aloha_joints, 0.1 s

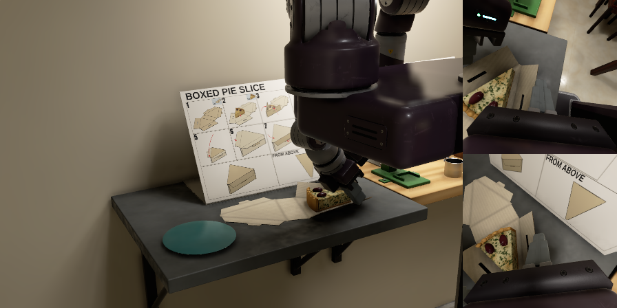R joints 8 58 49 71 124 37 0, 475 -139 45, 43 44 -79, 73 -68 3, 0. L joints -31 67 30 88 127 41 -4, 328 -110 45, 0 -61 -79, -100 -3 2, 0. Torso joints 922. Base. Camera -523 661 522, 84 -44 -31, -48 -88 -5
[-0.546, 1.170, 0.516, 1.542, 2.208, 0.710, -0.077, 0.00, 0.146, 1.006, 0.855, 1.246, 2.168, 0.641, 0.002, 0.00, 0.922, 0.000, 0.000, 0.000]

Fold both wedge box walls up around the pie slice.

[-0.552, 1.130, 0.543, 1.551, 2.283, 0.711, -0.162, 0.00, 0.153, 0.999, 0.815, 1.292, 2.074, 0.641, 0.102, 0.00, 0.922, 0.000, 0.000, 0.000]
